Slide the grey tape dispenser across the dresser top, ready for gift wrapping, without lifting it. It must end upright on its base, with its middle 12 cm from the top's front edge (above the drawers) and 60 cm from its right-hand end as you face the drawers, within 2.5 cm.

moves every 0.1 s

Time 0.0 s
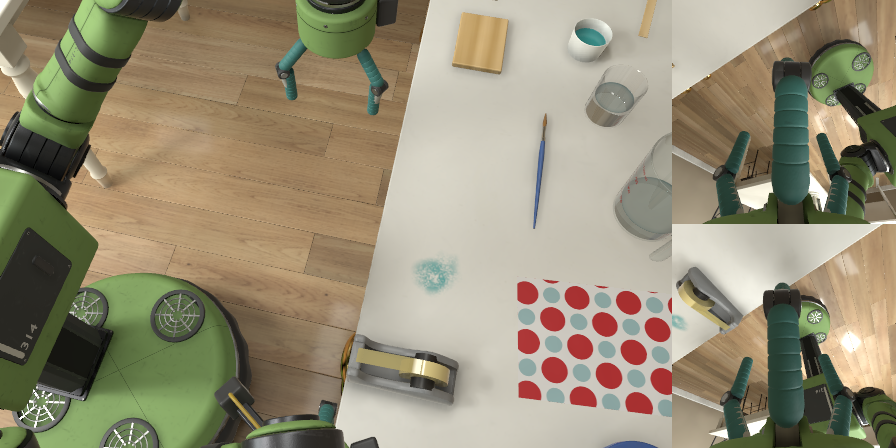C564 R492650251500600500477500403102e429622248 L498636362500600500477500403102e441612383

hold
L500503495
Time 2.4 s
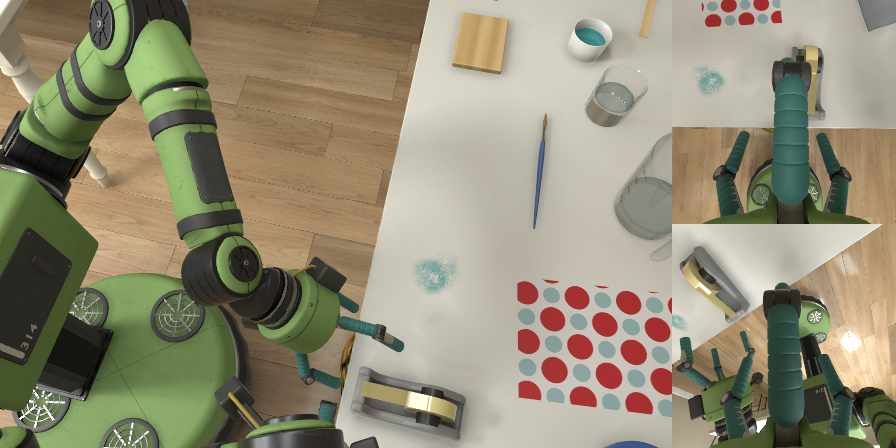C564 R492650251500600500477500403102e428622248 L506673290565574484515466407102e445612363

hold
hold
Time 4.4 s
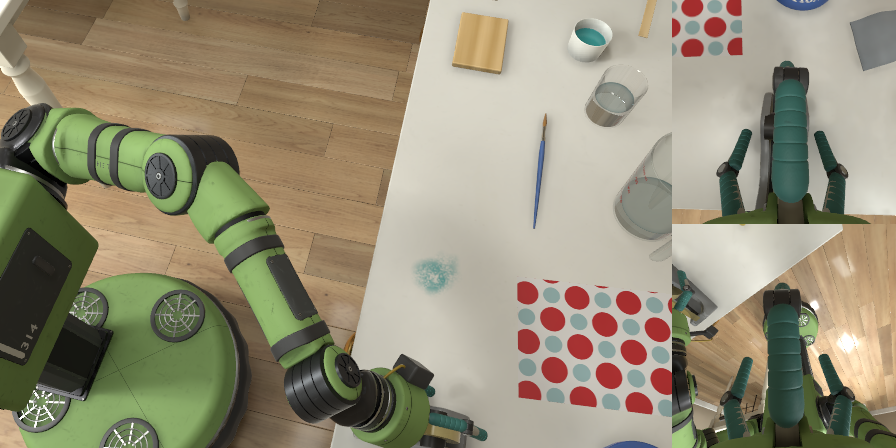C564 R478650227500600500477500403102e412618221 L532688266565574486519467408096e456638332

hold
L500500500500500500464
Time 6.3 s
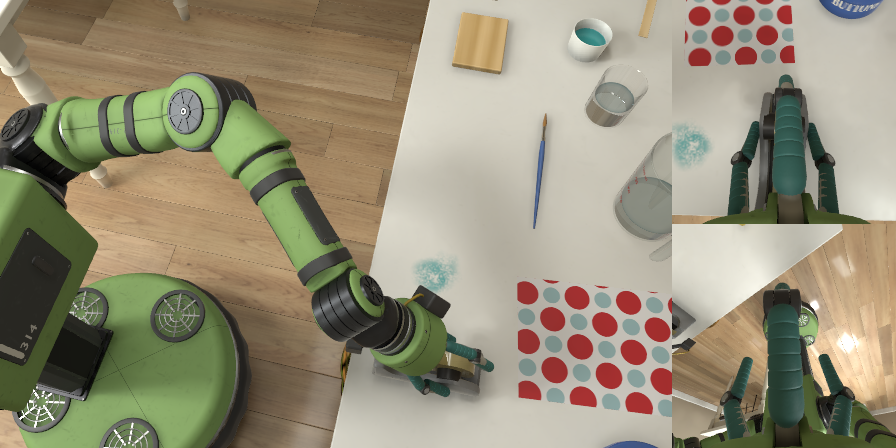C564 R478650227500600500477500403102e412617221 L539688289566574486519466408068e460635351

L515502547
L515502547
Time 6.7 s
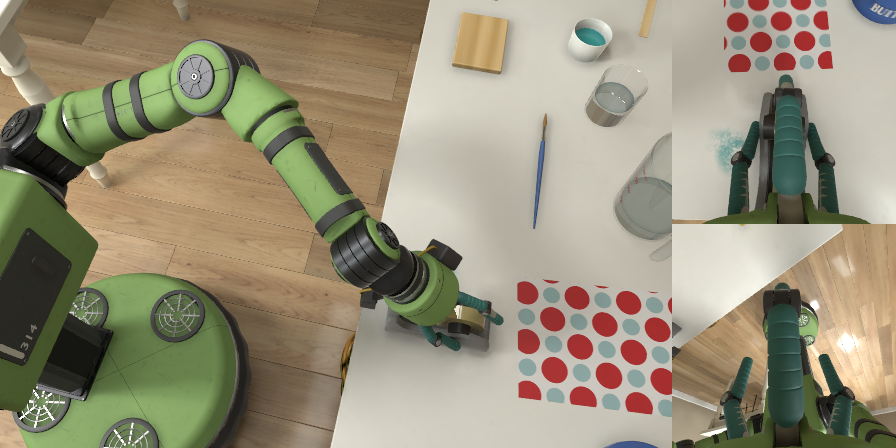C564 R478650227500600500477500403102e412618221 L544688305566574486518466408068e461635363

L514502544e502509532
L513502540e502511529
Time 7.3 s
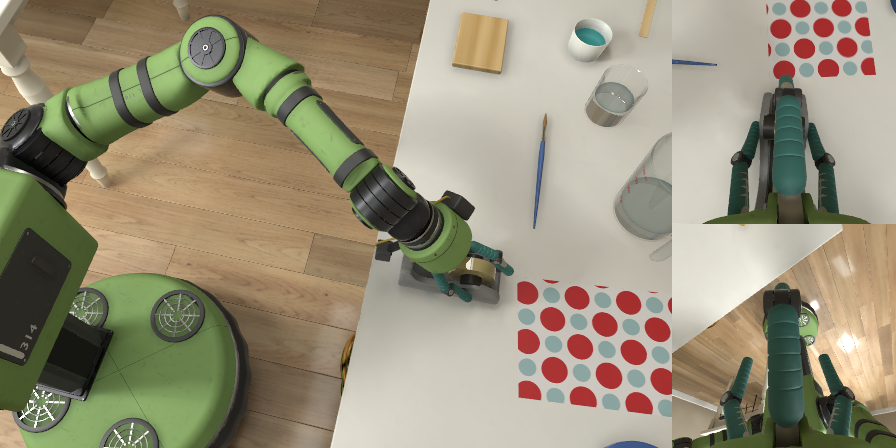C564 R478650227500600500477500403102e412617221 L550688321566574486518466408068e461638376

L503502511
hold
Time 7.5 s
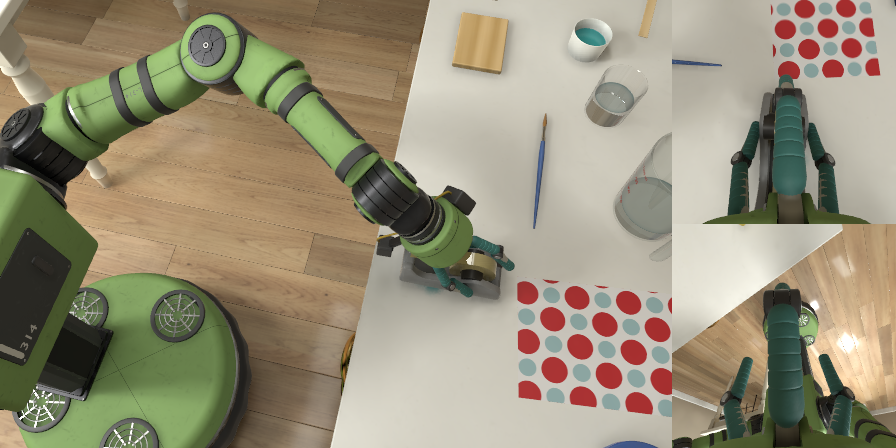C564 R478650227500600500477500403102e412617221 L550688322566574486518466408068e461639377

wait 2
L500500500500500500500
hold
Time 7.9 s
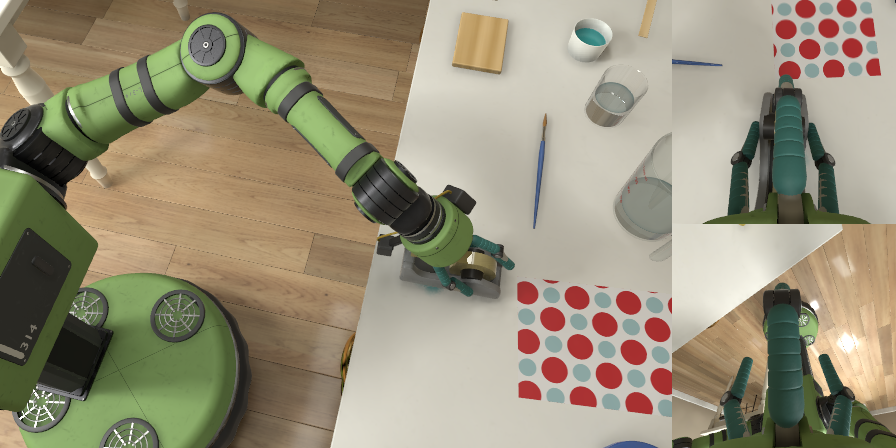C564 R478650226500600500477500403102e412617221 L550688323566574486519466408068e461639378

hold
hold
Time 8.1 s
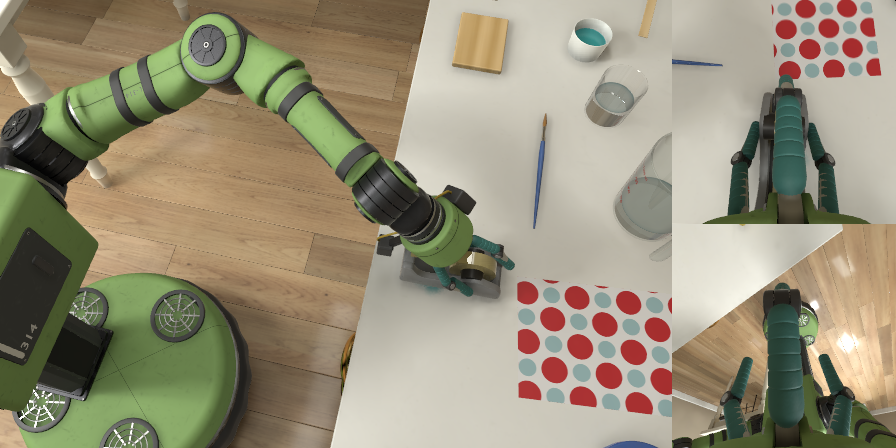C564 R478650227500600500477500403102e412617221 L550688323566574486519466408068e461639377

L500500500500500500528
hold
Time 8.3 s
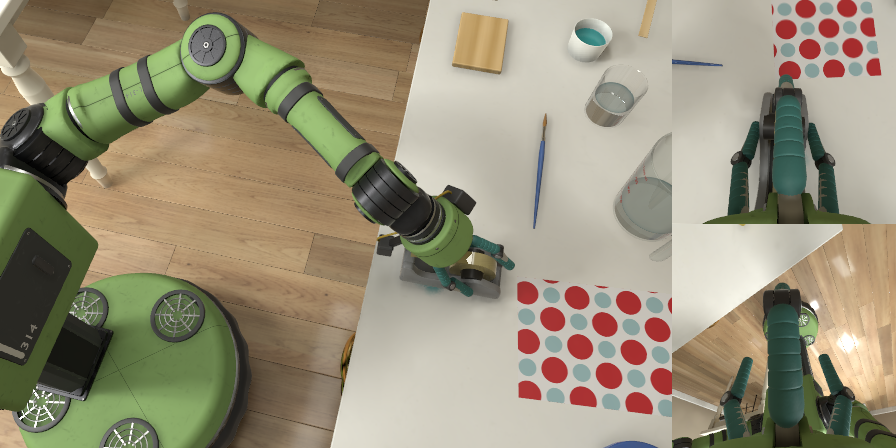C564 R478650227500600500477500403102e412617221 L550688323566574486519467408072e461639377

hold
hold
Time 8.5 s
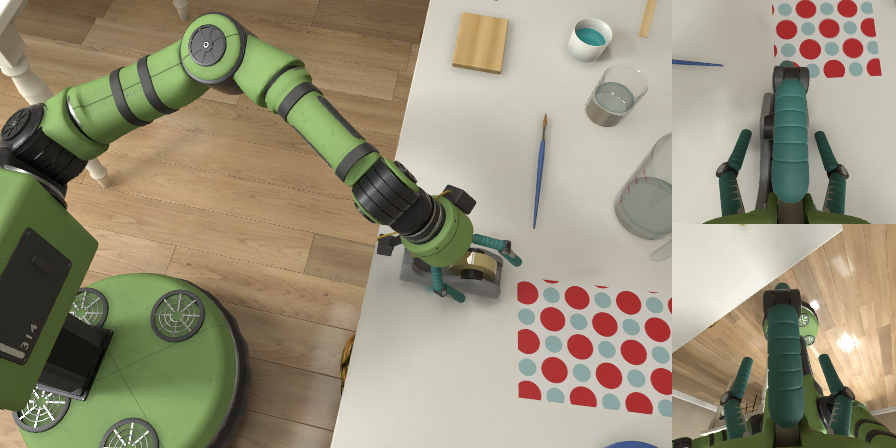C564 R478650227500600500477500403102e412617221 L550688323566574486519466408096e461639377

hold
hold
L498499501
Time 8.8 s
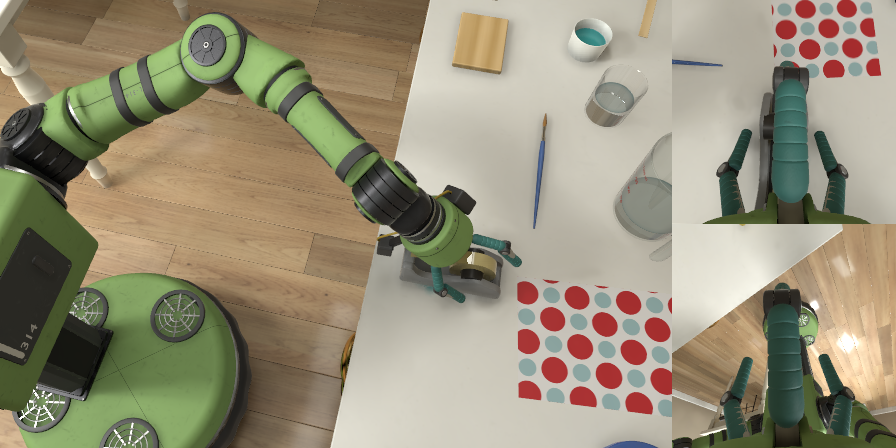C564 R478650227500600500477500403102e412617221 L550688323566574486519466408096e461639377

L493495503
L486488505
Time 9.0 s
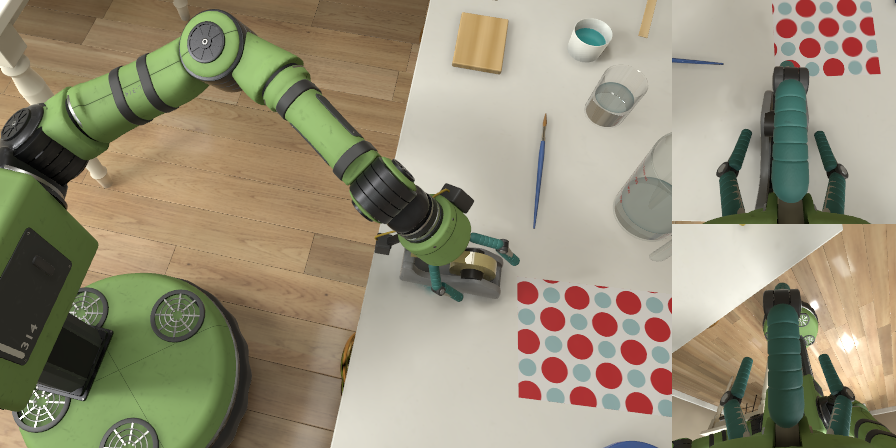C564 R478650227500600500477500403102e412617221 L549687323566574486518466408096e461638378

L478479505
L471472506
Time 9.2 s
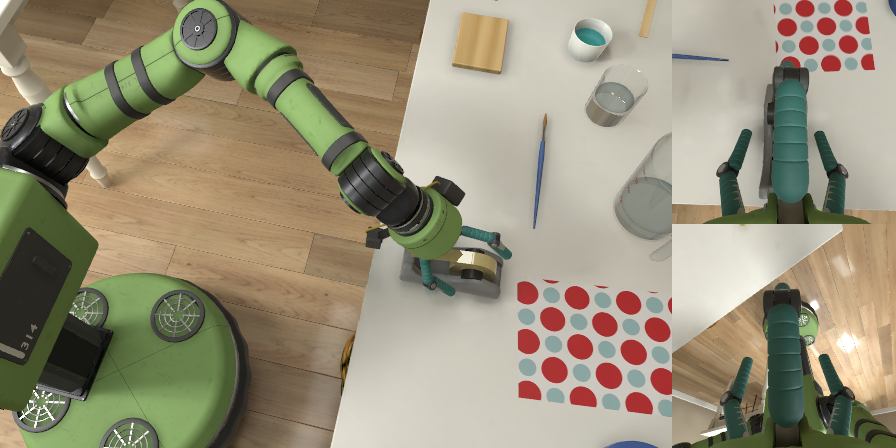C564 R478650227500600500477500403102e412617221 L546685324566574486518466408096e459636381

L464466506
L460462508
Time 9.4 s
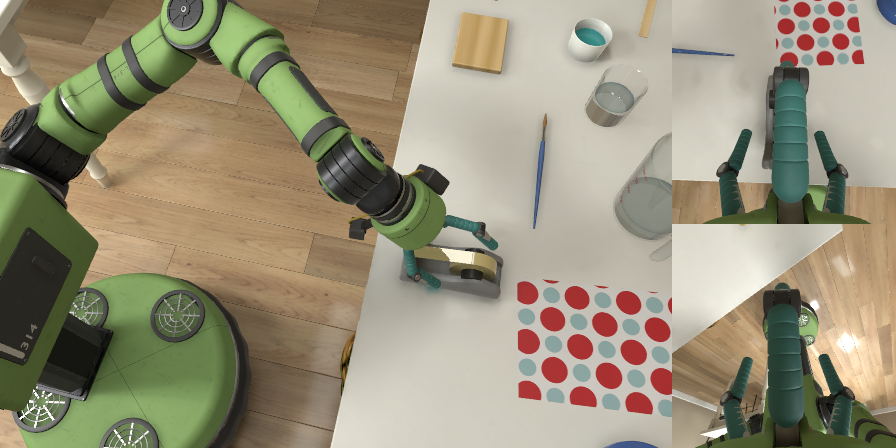C564 R478650227500600500477500403102e412617221 L538677325566574486518466408096e456632385

L458460508
L459462507
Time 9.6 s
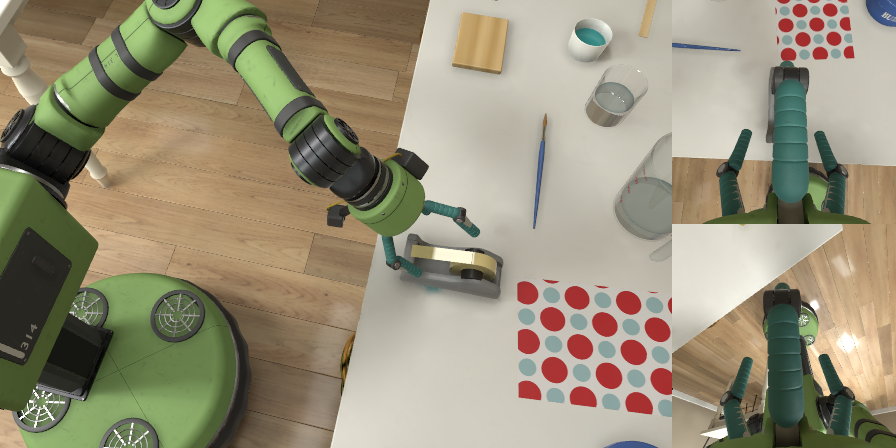C564 R478650227500600500477500403102e412617221 L531670327566574486518466408096e452628390

L464467506e479482515
L471473505
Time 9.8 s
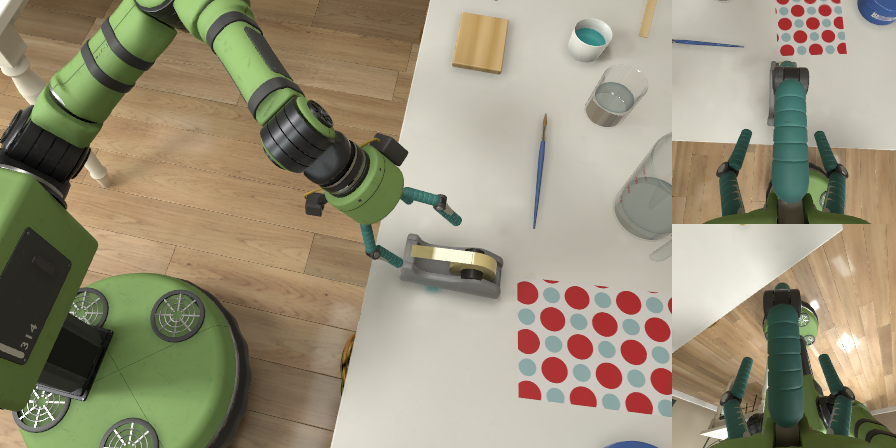C564 R478650227500600500477500403102e412617221 L524664328566574486518466408096e448625393

L479480504
L486487502
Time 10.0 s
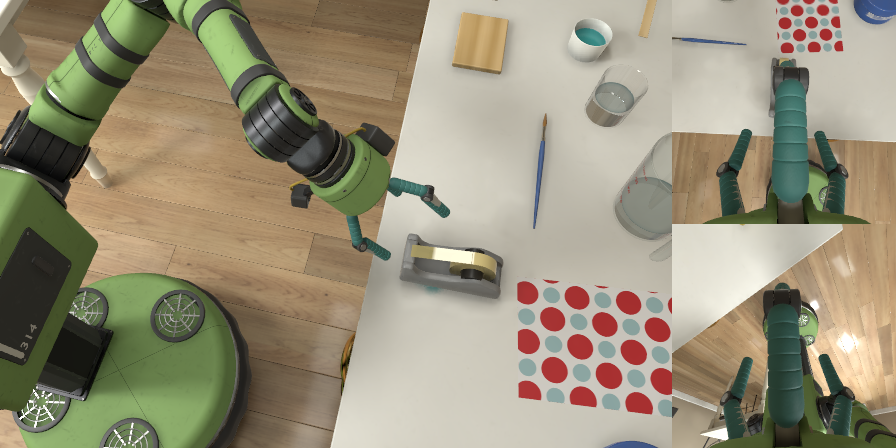C564 R478650227500600500477500403102e412617221 L520661329566574486518466408096e445623395

L493494501
hold
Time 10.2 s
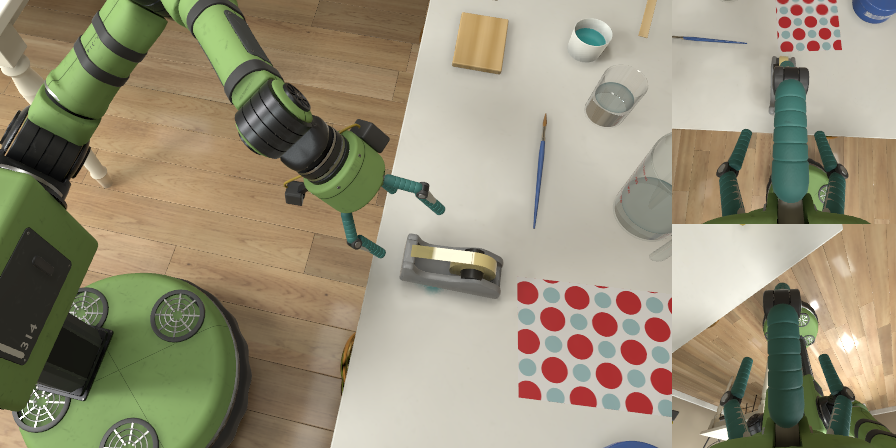C564 R478650227500600500477500403102e412617221 L519660329566574486518466408096e444623395

hold
hold
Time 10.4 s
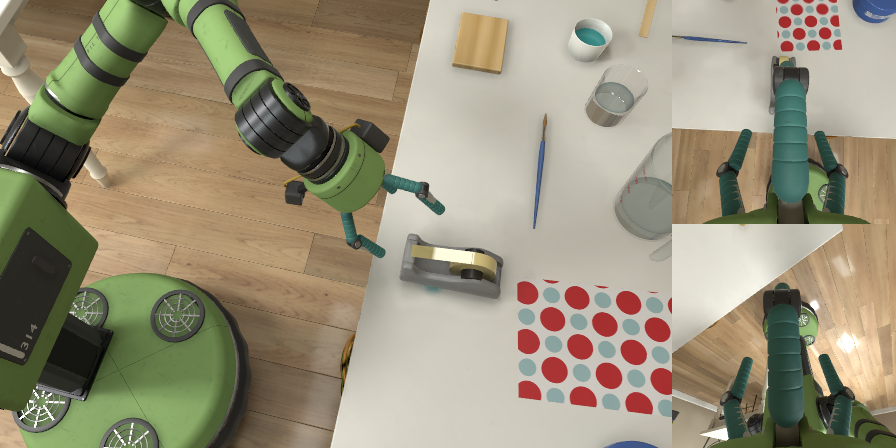C564 R478650227500600500477500403102e412617221 L519660329566574486519466408096e444623395

hold
hold
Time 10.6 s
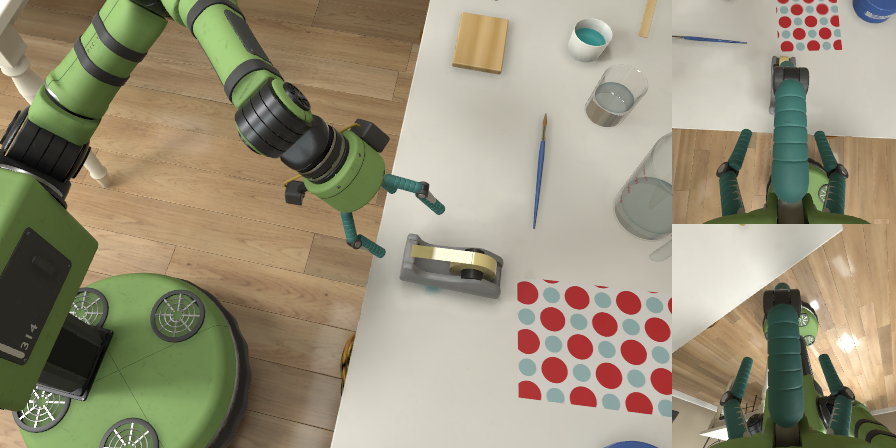C564 R478650227500600500477500403102e412617221 L519660329566574486519466408096e444623395

L500500500
hold
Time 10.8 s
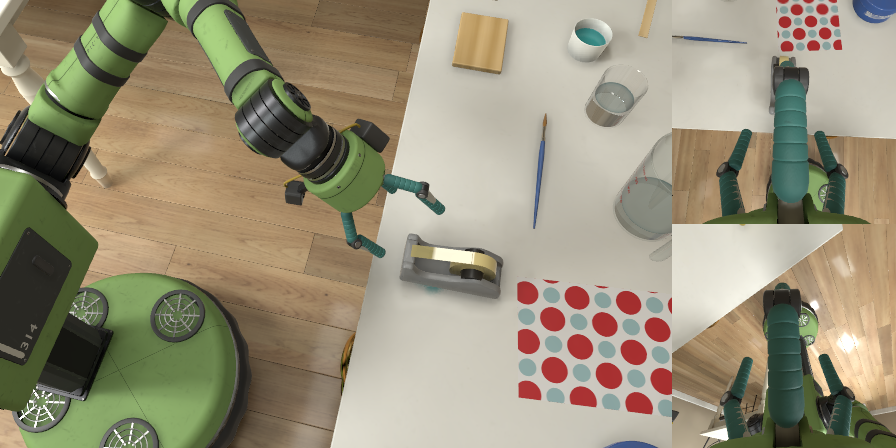C564 R478650227500600500477500403102e412617221 L519660329566574486519466408096e444623395

hold
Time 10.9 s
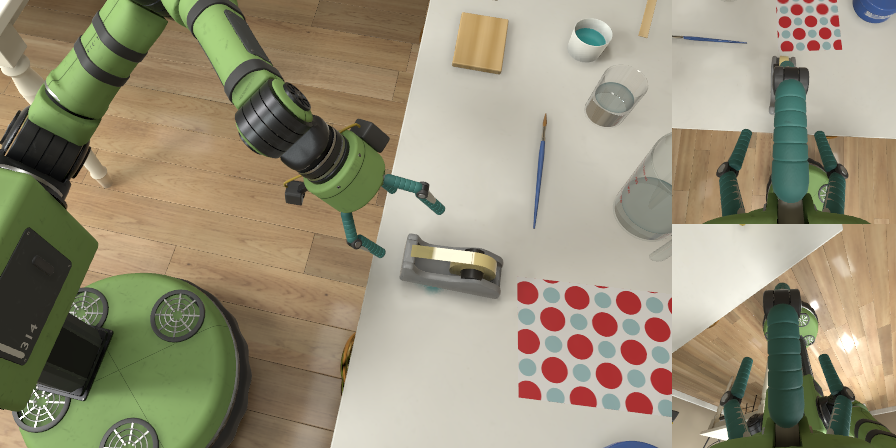C564 R478650227500600500477500403102e412617221 L519660329566574486519466408096e444623395

hold
hold
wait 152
done
